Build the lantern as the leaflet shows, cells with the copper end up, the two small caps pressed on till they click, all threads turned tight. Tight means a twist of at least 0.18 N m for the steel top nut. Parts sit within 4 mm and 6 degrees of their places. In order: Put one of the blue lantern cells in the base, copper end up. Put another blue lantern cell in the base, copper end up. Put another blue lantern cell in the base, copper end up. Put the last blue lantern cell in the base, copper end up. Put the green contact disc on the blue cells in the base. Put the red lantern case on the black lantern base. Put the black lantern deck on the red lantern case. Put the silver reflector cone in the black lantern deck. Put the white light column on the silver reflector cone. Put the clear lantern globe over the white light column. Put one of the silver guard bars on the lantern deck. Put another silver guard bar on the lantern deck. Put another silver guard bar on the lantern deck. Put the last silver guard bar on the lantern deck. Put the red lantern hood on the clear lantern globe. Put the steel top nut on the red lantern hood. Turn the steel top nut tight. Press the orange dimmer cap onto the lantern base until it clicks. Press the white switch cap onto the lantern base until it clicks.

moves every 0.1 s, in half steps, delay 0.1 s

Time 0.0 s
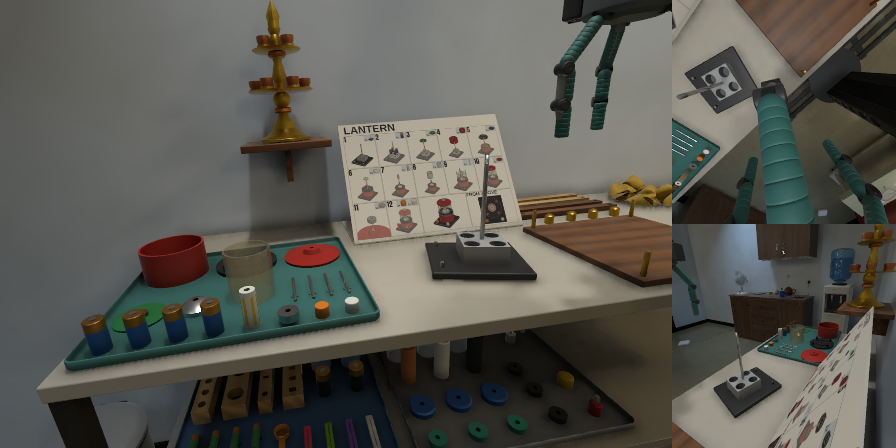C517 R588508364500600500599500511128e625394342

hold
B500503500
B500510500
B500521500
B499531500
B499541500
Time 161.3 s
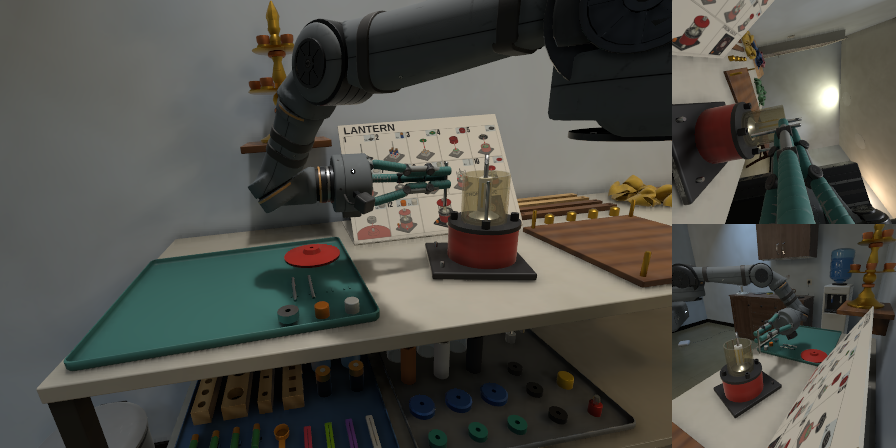C517 R547527401599501510495414550011e501482365

R517504500502500499500
hold
hold
hold
R500506500
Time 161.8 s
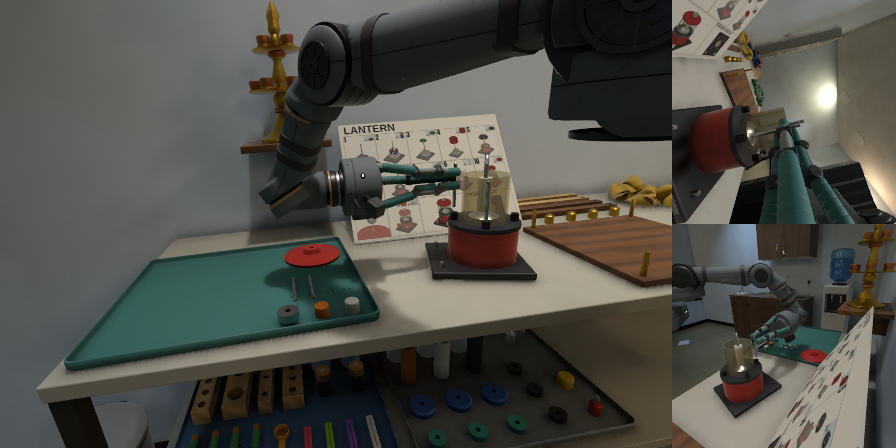C517 R549527401599500510495413550011e502482365

R500512500
R500514500
R500512500
R500512500
R500510500
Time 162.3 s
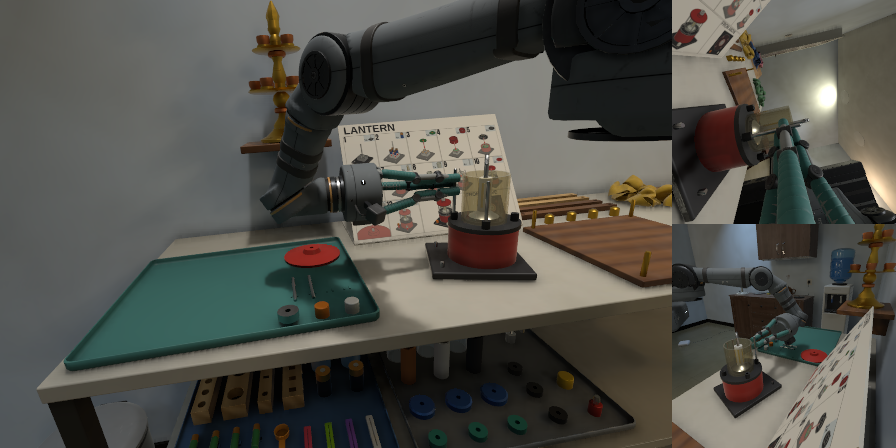C517 R549531401599500510495413550011e502485365

hold
hold
hold
R500502500
R500506500
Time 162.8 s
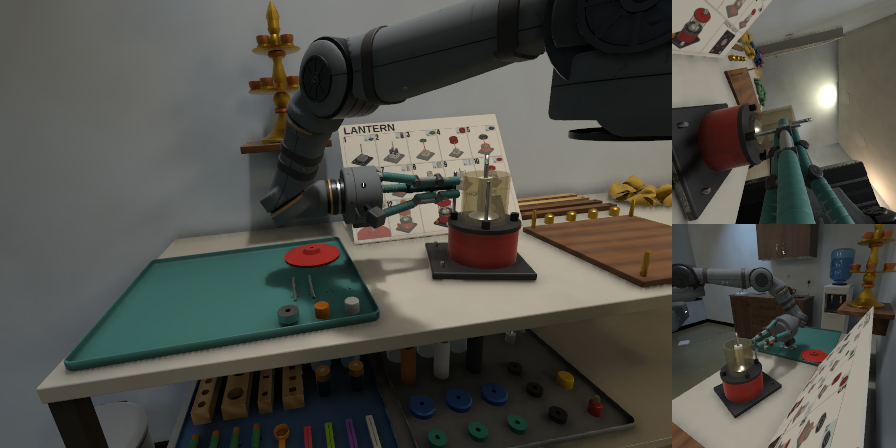C517 R549531401599500510495413550011e502486365

R500508500
R500506500
R500504500500498500500
R499500498500496500500
R498500494500494500500
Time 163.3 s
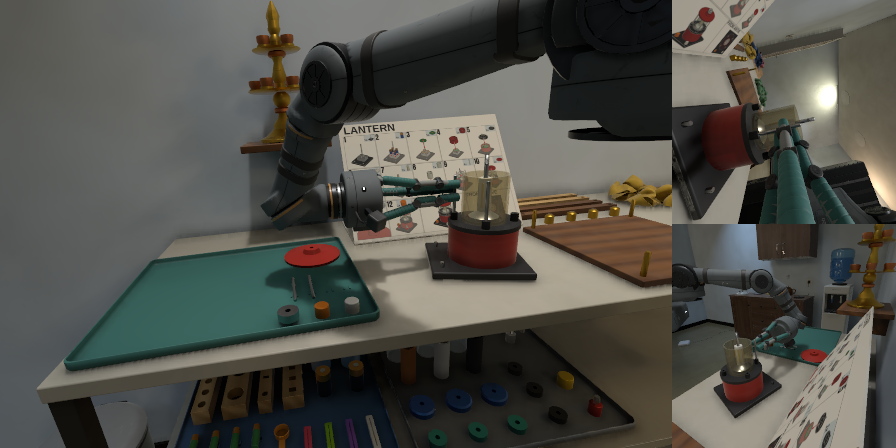C517 R549533401599500512494413550011e501487365

R499500491500492500500
R496500488500490500500
R497498485500488500500
R499500481498484501500e483476468
R500500478498482501500
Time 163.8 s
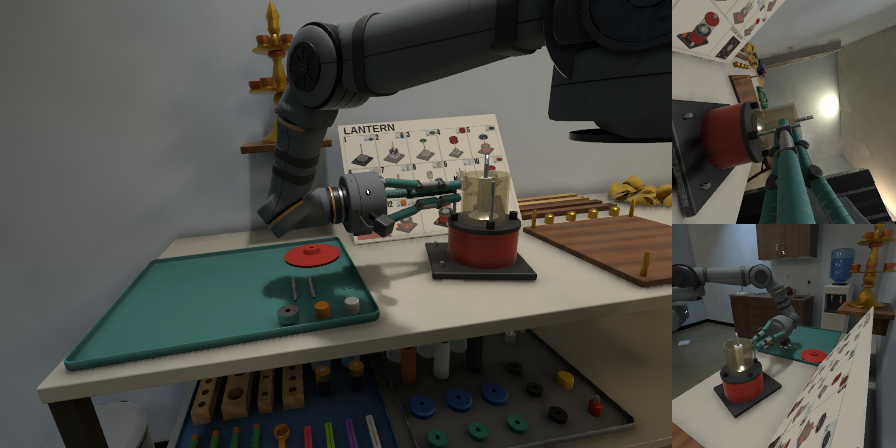C517 R548533397597500525487413549011e498481359

R501500477500480500500
R502500479500480500500
R507500478498482501500
R507500478498482501500
R510500479500480500500
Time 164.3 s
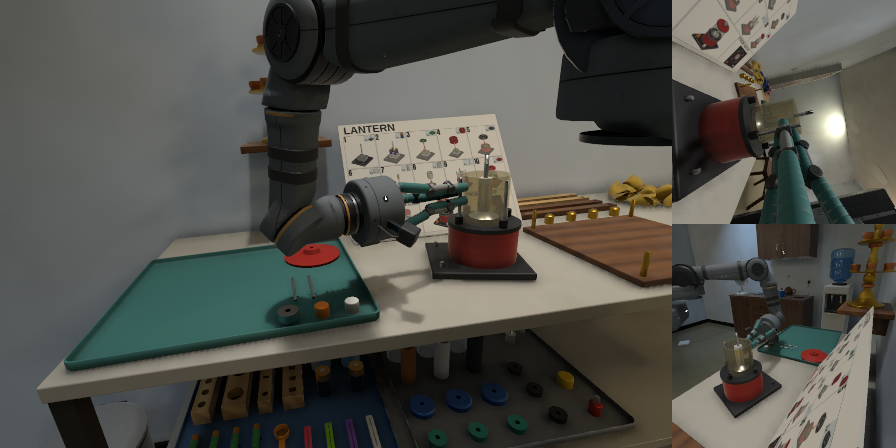C517 R550533392590500544478413545011e494475351

R510500479500480500500
R511500480500482500500
R512498482500482500500
R514498485500482500500
R514500485500480500500
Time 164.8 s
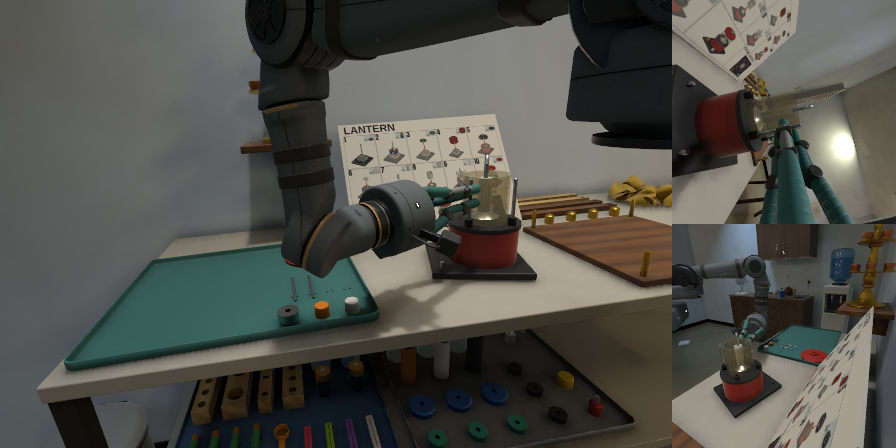C517 R553533387581500559471413540011e491473345

R517500486500482500500
R518500487500482500500
R516500491500484500500
R514500492499486498500
R511500495499490498500
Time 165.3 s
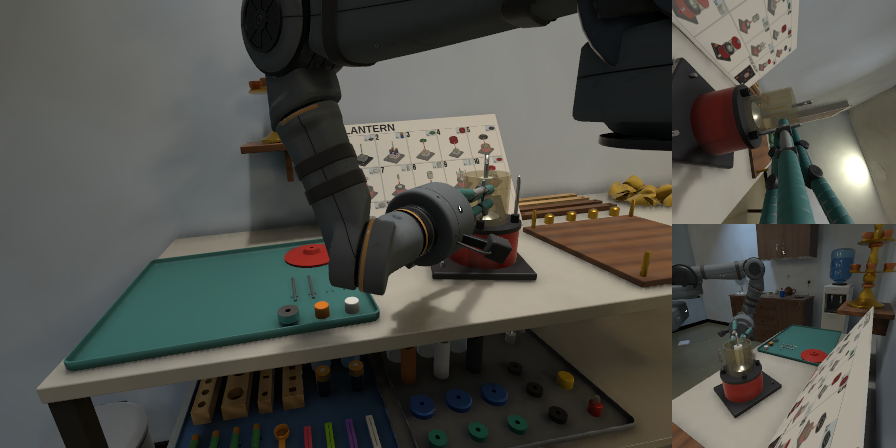C517 R557533384569500573464413535011e491476344

R509500496500494500500
R508500497500496500500e507506503
R504500499e508506501
R502498499500498497500e503504500
hold
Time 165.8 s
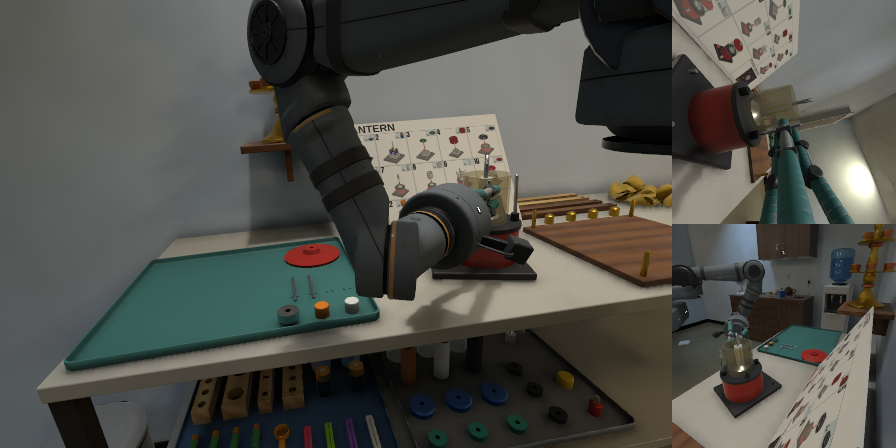C517 R558533384567500575463413533011e492478345

hold
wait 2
R500502500
hold
R500504500
hold
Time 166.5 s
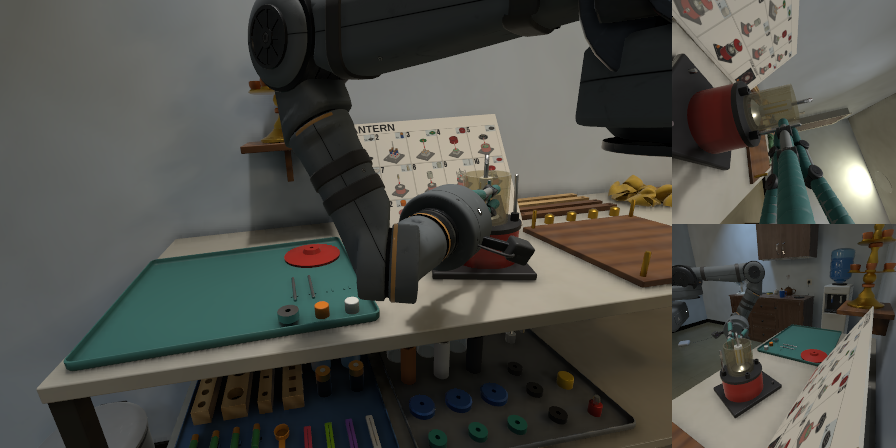C517 R558533384566500575462414533011e492479345

hold
R500500500500500500510
hold
hold
hold
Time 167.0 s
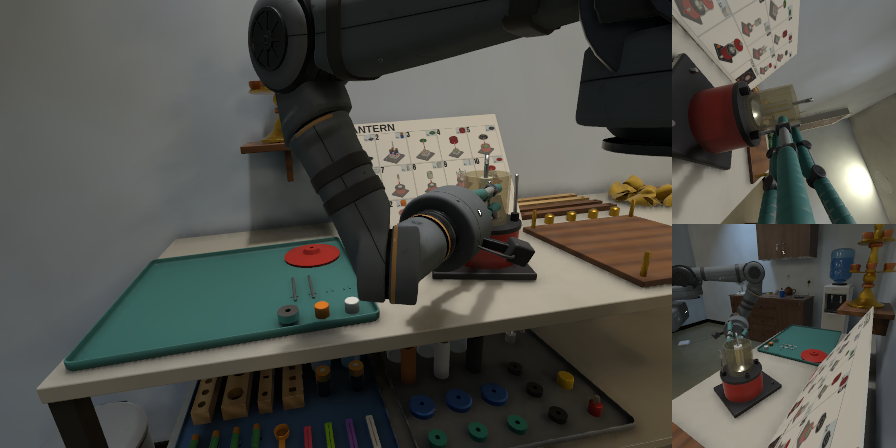C517 R558533384566500575462414533022e492479345

hold
hold
hold
R491500491
R480502482498500501500
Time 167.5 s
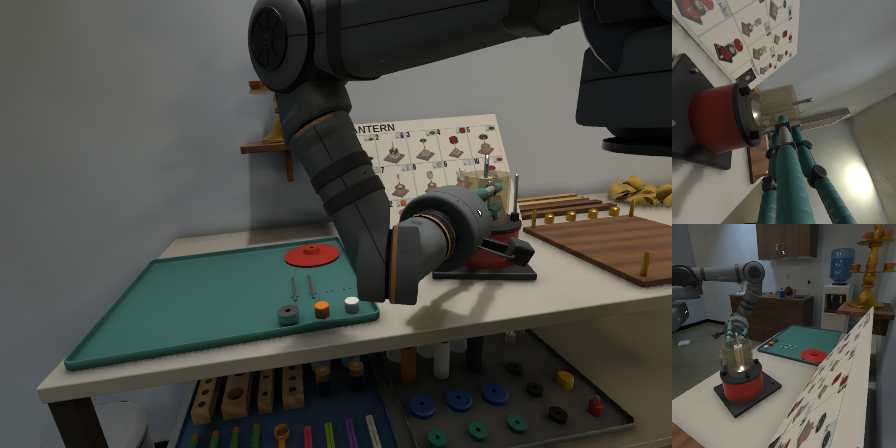C517 R558533383566500575462414533022e491479343

R470502477494500502500
R465504481488500504500
R460508491477500506500
R458512503469500507500
R454514508466498507500
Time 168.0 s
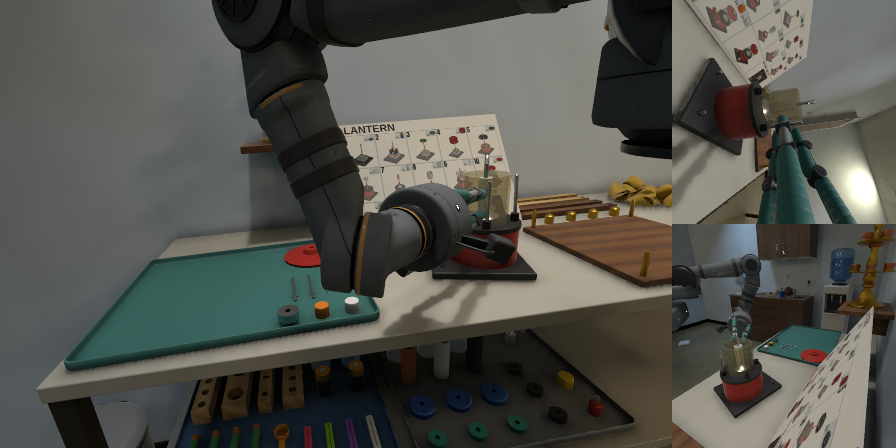C517 R548535380566514574465419546022e488467333

R452514509464496508500
R450514508464496508500
R451514507464494508500
R451514507464492511500
R451514507464492511500
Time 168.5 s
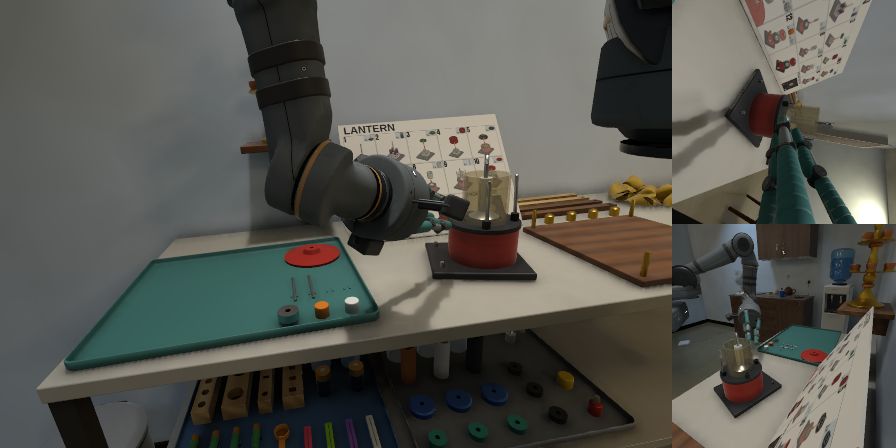C517 R534539382560543567468436570022e494448329

R451514507465492510500
R450514508466490511500
R450514508466488511500
R450512505466488511500
R450512505466488511500
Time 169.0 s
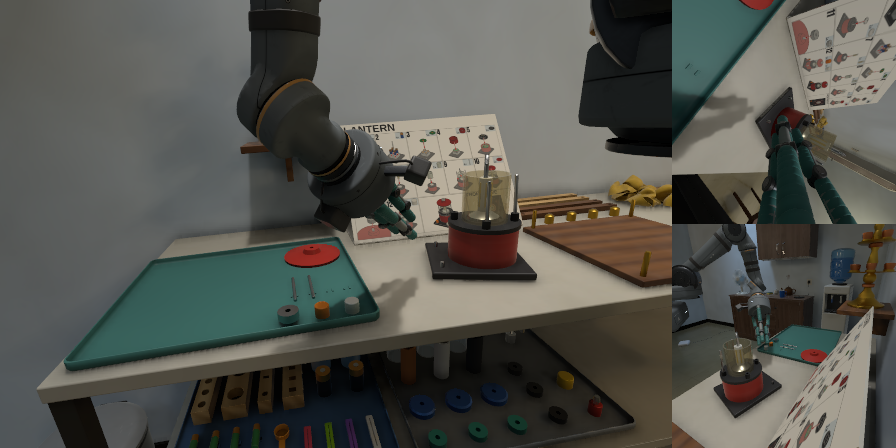C517 R521542383549568555465458584022e501437330

R451514507468486513500
R451514507468486513500
R450512505469484515500
R449512507467484516500
R450512505468484517500
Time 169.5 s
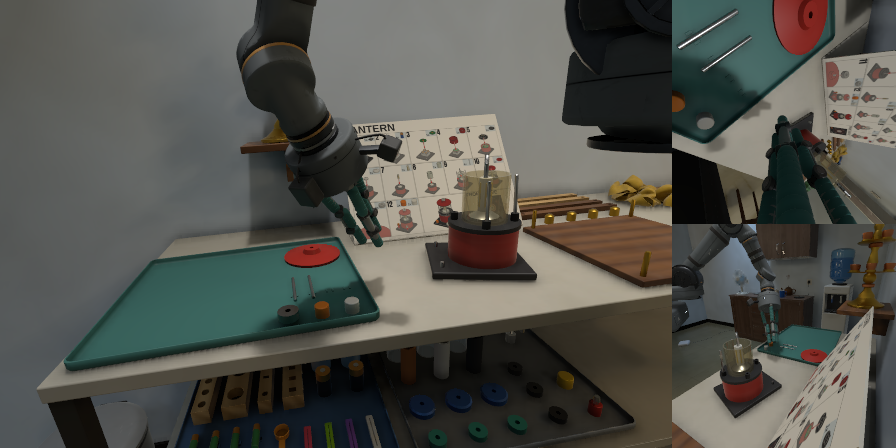C517 R507546385534586537457479588022e508433335

R450512505470484516500
R450512505470484516500
R450514505471482518500
R452514504472482519500
R452512504472482519500
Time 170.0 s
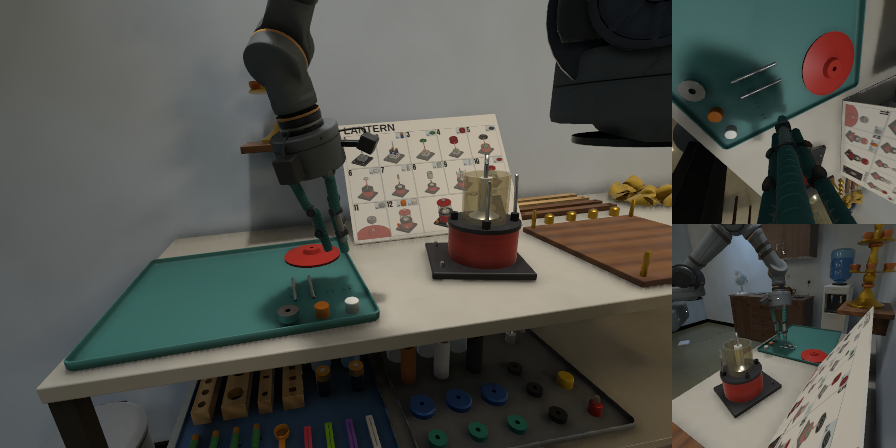C517 R493549387515597517445494583022e511434345

R453512503472482519500
R461522503477486519500
R470532502483490514500
R483534500490494510500
R495530496
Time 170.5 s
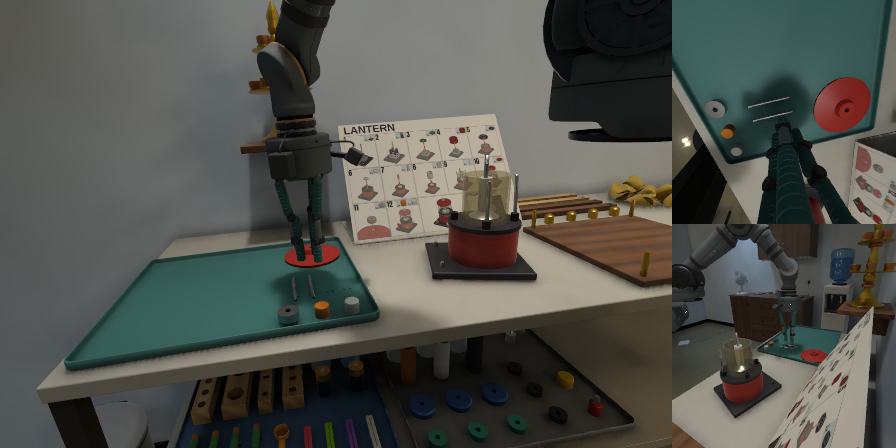C517 R483554388501600501435500576022e512440355

R501518494
R500508497
hold
hold
R502510499
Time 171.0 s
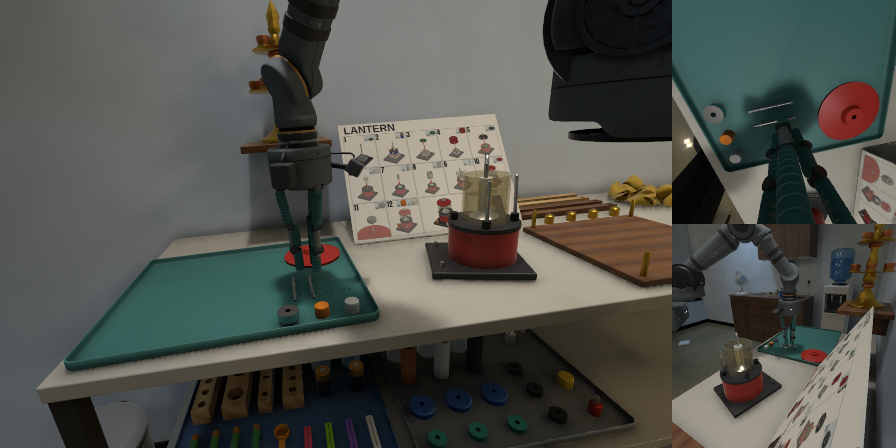C517 R483557387500600500436500577022e512441356

R502518499500502500500
R500528497
R500530497500502500500
R502526499500502500500
R500520500
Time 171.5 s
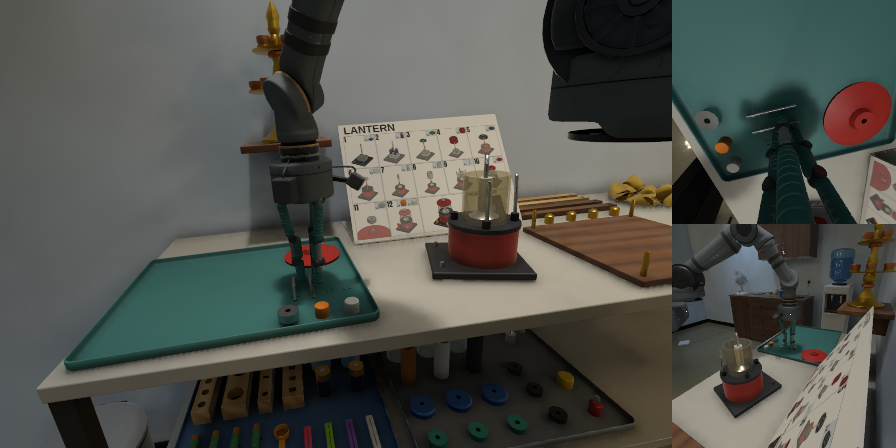C517 R483564387500600500437500578022e510445358

R498510501
R500504500
R500502500500500500490
R500502500500500500486
R500502500
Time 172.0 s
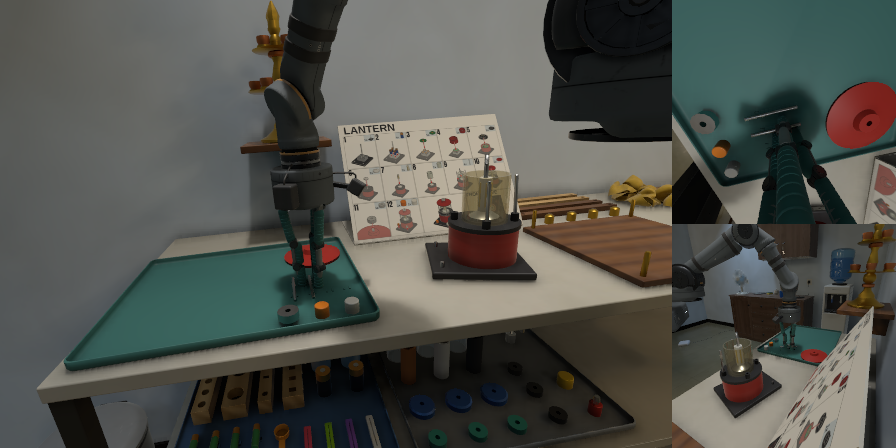C517 R483565387500600500437500578015e510446359

hold
hold
hold
R502500499500500500495
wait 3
R500488500
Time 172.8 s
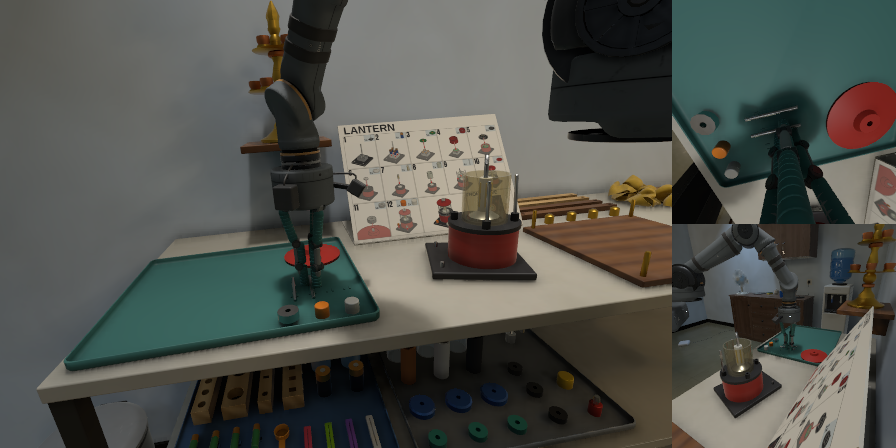C517 R483565387500600500437500578012e510446358

R501474502
R506462501499504496500
R511460502500508493500
R519468503502514486500
R528480505504522478500
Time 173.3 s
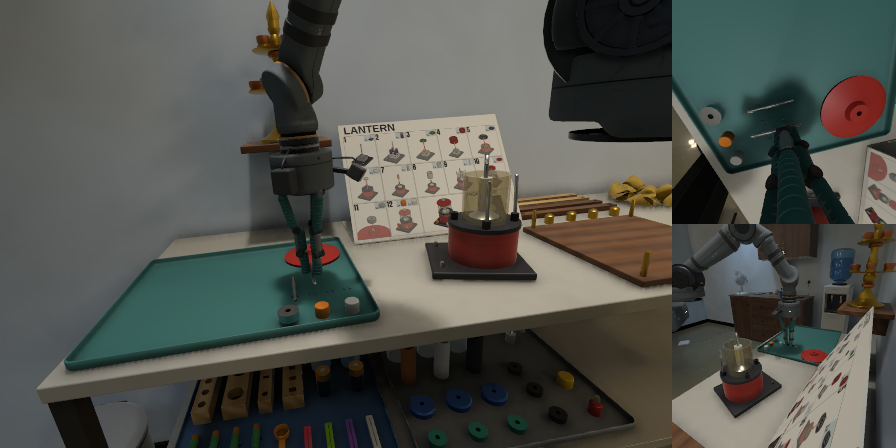C517 R485557387503600500440502580011e511441356

R533484509506526474500
R534486510506526474500
R536484509509526474500
R537484508511526473500
R536484506511526473500
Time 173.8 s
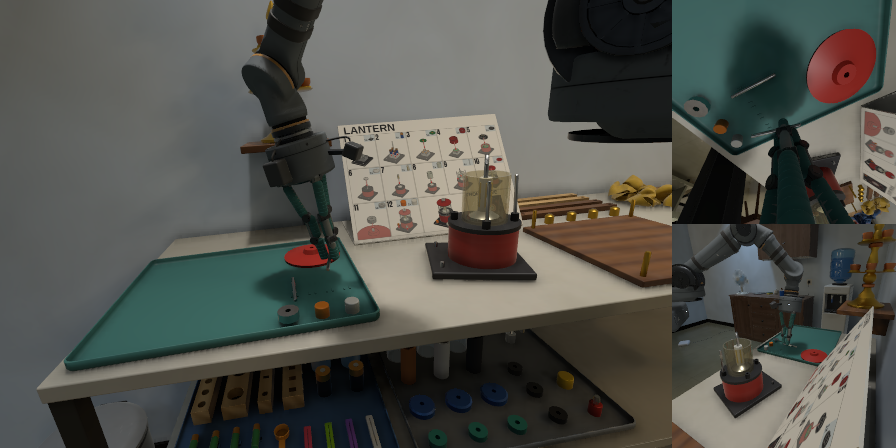C517 R494552390526596503462508592011e508444355

R535484508513524474500
R535484508513524474500
R536482506514524475500
R537482508516524474500
R536482509516522474500
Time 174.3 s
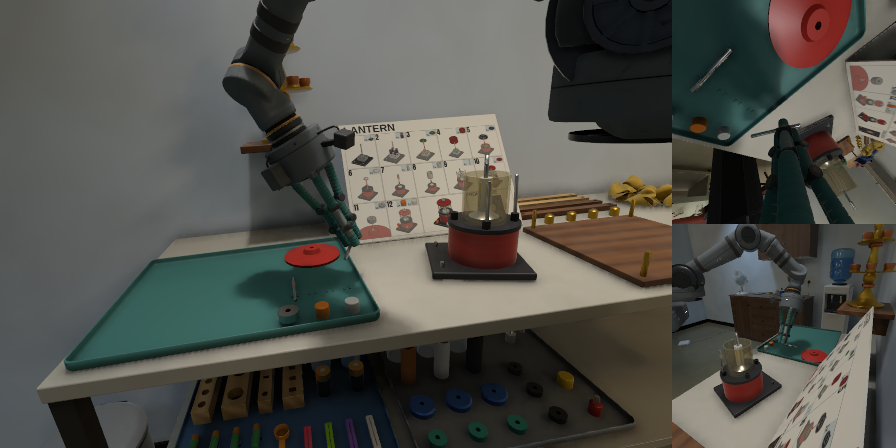C517 R504547392549587505486502599011e503449355

R535484508519522475500
R535482508519520475500
R535482508519520475500
R536482506522520475500
R537482508522518475500
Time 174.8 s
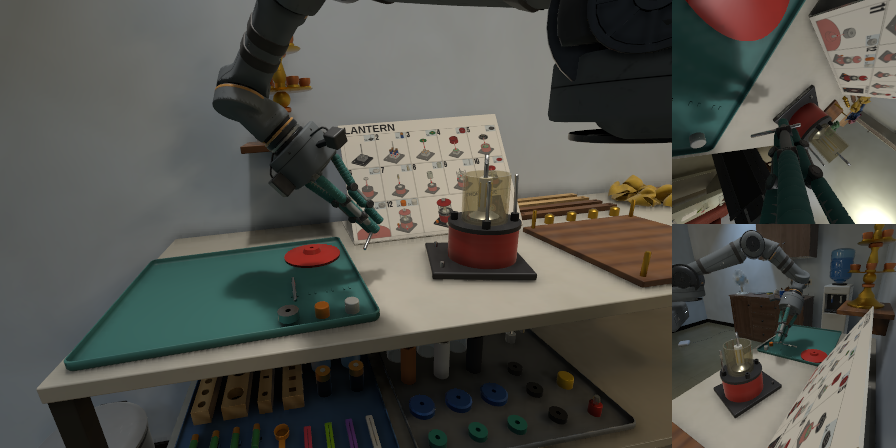C517 R513542394569572507505485599011e500457356

R535482508522516475500
R535482508524516476500
R535482508524516476500
R535480508524514476500
R535482508526514474500
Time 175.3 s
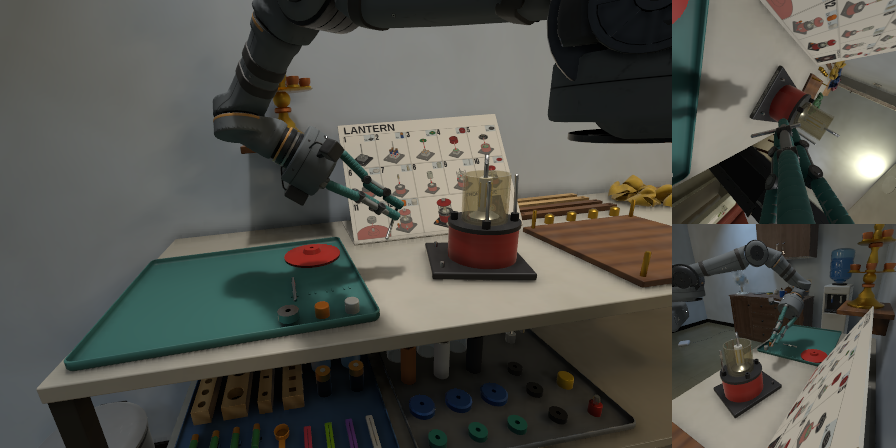C517 R523537396584554509514462591011e498464358

R533482509526512474500
R533480509527510476500
R535480508527510476500
R536480506527510476500
R535482508527508476500
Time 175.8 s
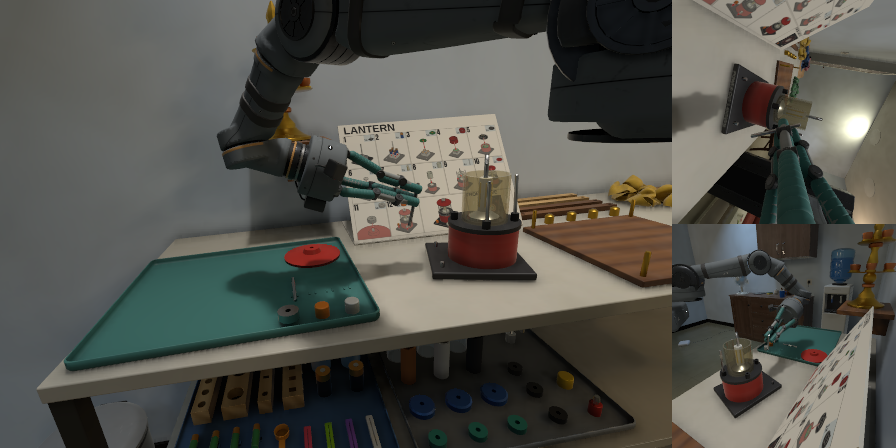C517 R532532398594531510512437577011e497473360

R533480509529506475500
R532480507529504475500
R533482506528504478500
R539488507525502480500
R543494506520502483500
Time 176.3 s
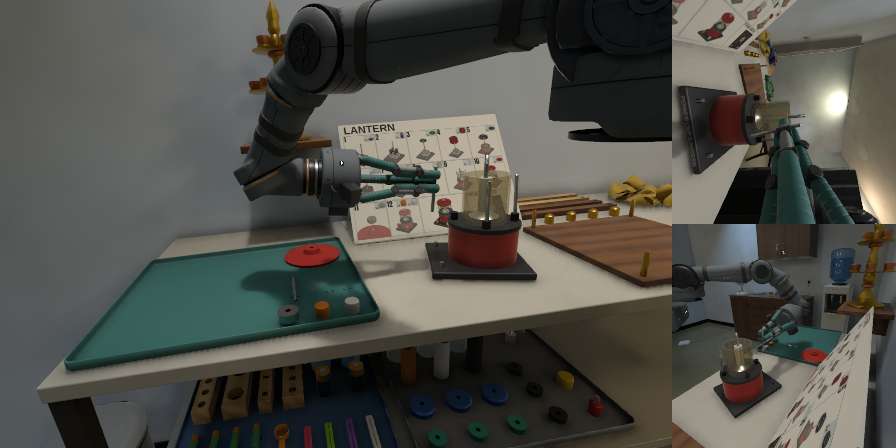C517 R541527400599508511500417556011e499480364

R541500506512500489500
R529504504
R516504501502500499500
hold
hold
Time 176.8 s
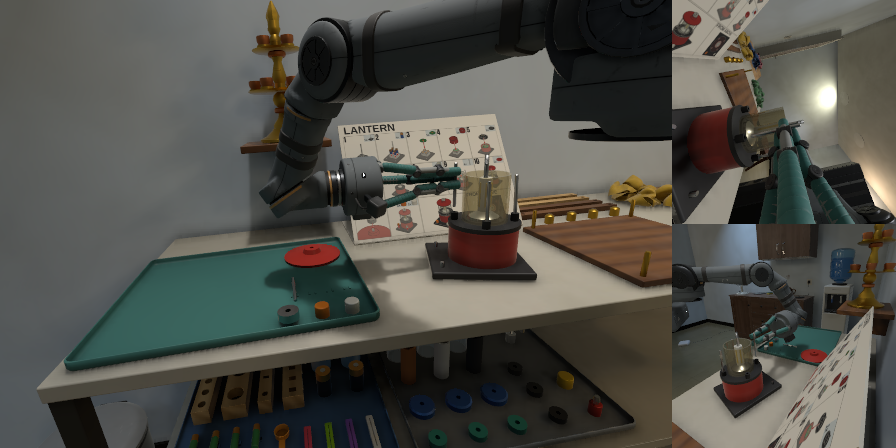C517 R549527401599500511494413549011e502481366

hold
R498506501
R498512501
R500514500
R500514500
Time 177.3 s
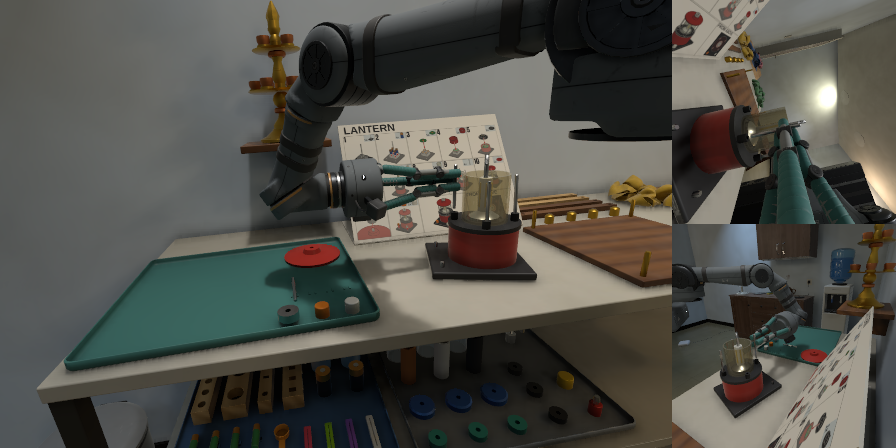C517 R549529401599500511494413550011e502483366

R499512498
R500508500
R500504500
hold
hold
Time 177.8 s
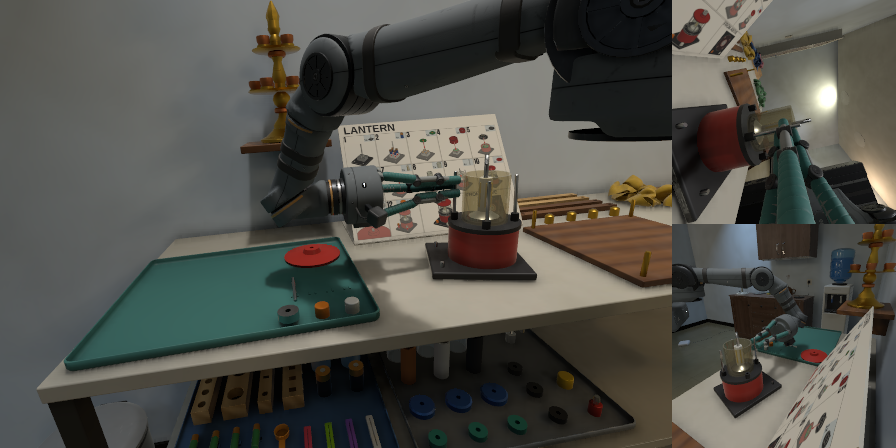C517 R549531401599500511495413550011e502485366

R498502501
R498506501
R500508500
R500506500
R499504498
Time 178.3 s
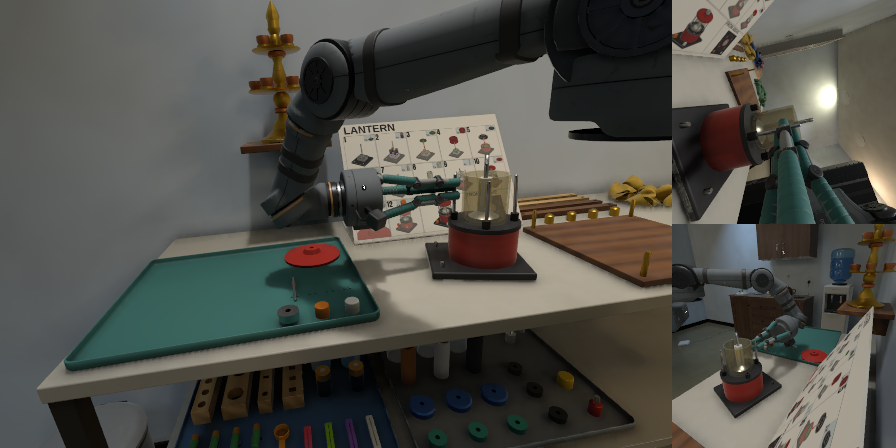C517 R549532401599500511494413550011e502486366

R500502497498498501500
R498500494500494500500
R497500492500490500500
R496500488500488500500
R499500484500488500500
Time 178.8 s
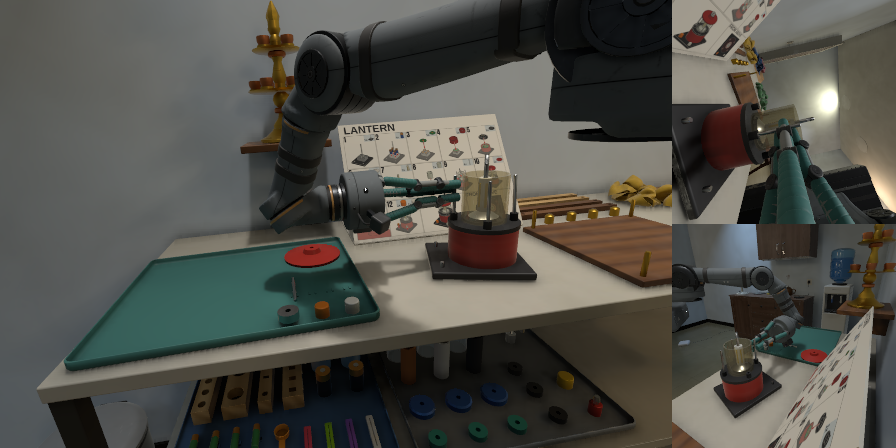C517 R549533400598500518491413549011e499483364

R499500481498486501500
R501500480498482501500
R502498479501480502500
R504498478501480502500
R506500477498482501500
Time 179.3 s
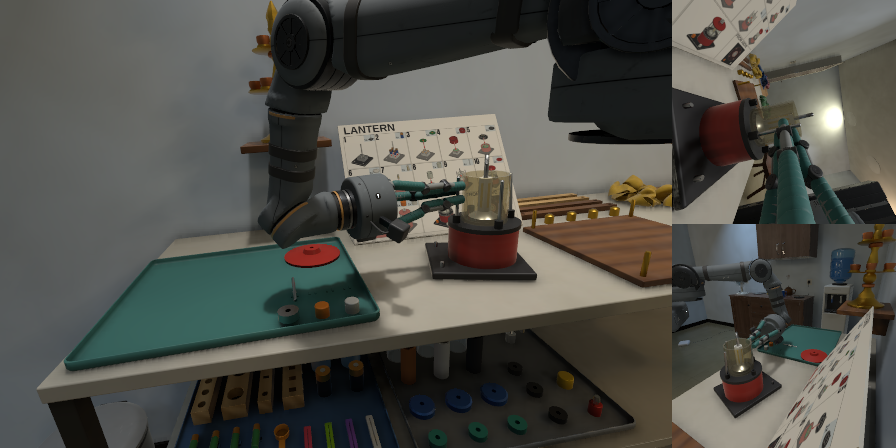C517 R549533395594500535483413546011e494476356

R507500478498482501500
R508500480500482500500
R509500481500482500500
R512500482500482500500
R512498482500482500500
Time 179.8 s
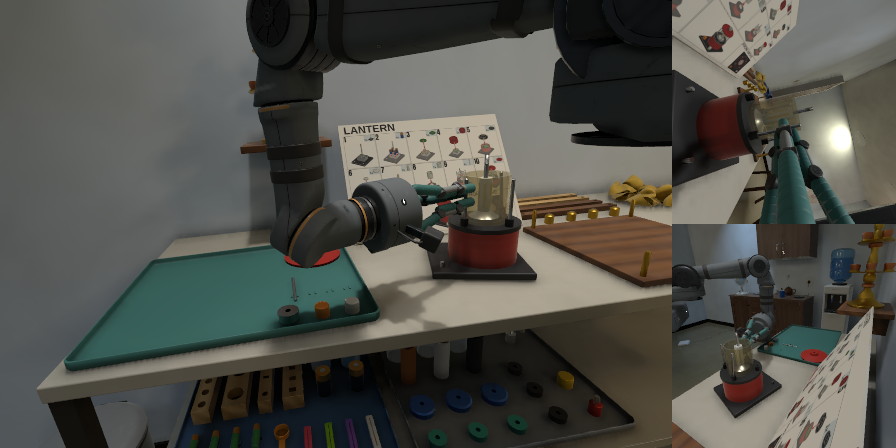C517 R552533389584500554474413542011e490473349

R515498482500480500500
R514500485500480500500
R517500486499482498500
R516500489499484498500e496512491
R515500490500484500500e500514493
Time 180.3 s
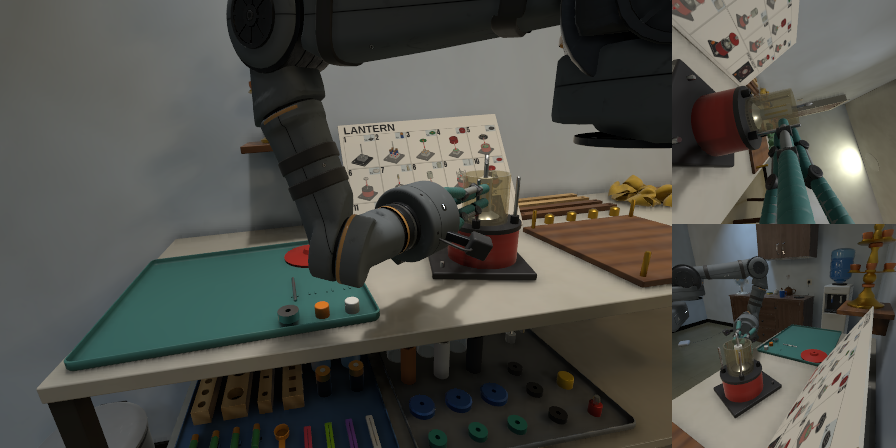C517 R555533385574500567466414537011e487475345

R515500490500486500500
R511500495500488500500
R509500499500492500500
R506500498500496500500
R503500498499498498500
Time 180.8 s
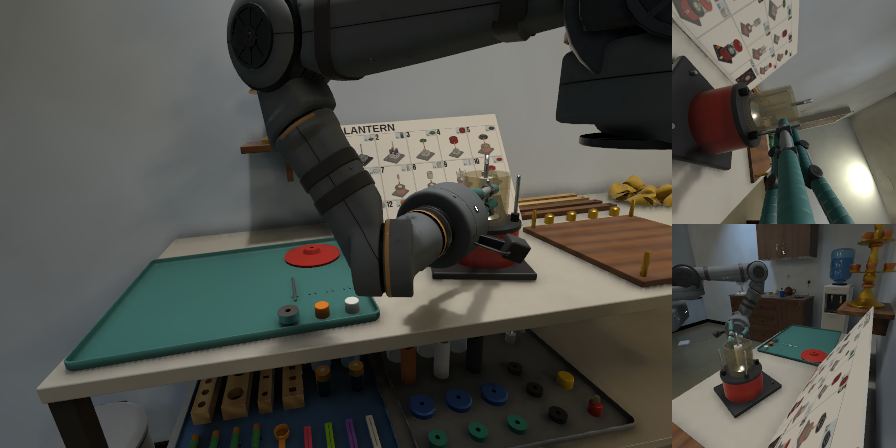C517 R558533384566501575463413533011e487479344

R503500498
hold
R502500499500500500500
hold
R500500500
hold
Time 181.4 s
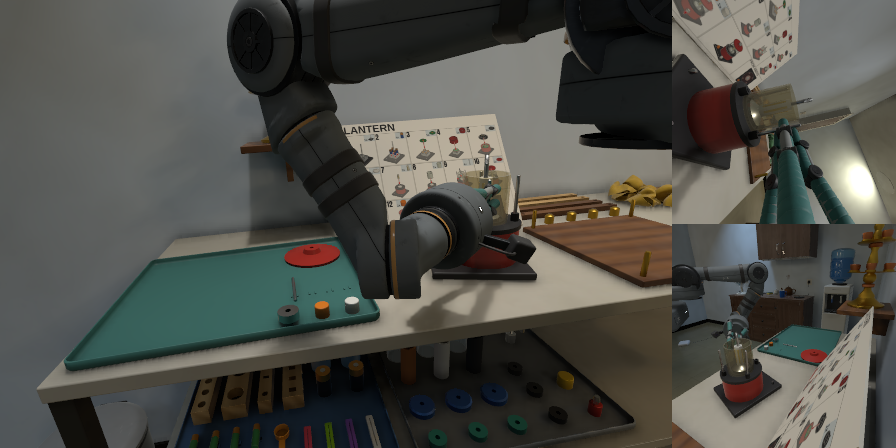C517 R558533384566500575463414534011e487479344

hold
R500502500
hold
R498504501
hold
R500500500500500500510
hold
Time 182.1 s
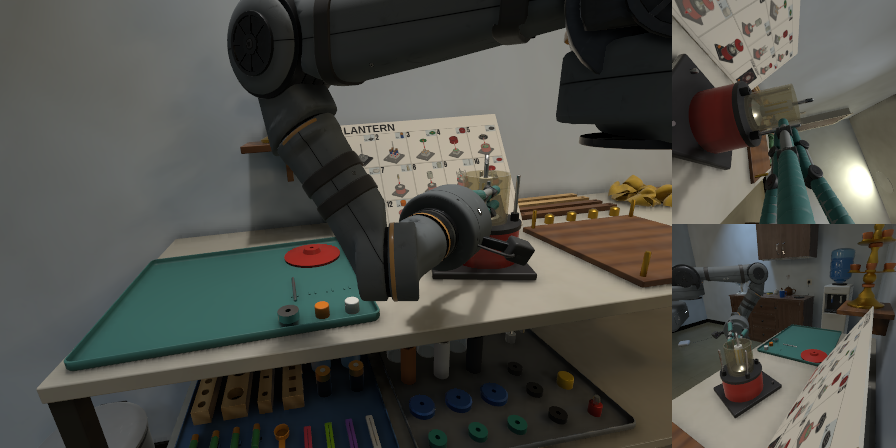C517 R558533384566500575462414533012e487480344

hold
hold
hold
hold
R490500490
